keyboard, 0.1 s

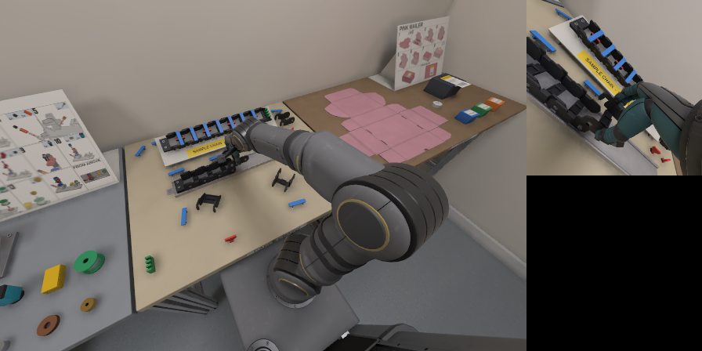R -101 458 451, -5 99 9, -45 -10 89, 51, tips 13 6 105, 18 70 105, 3 70 105. Base. Head -27 52. Camera 1375, 0 78 62, 100 0 0

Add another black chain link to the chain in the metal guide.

> f1 x15
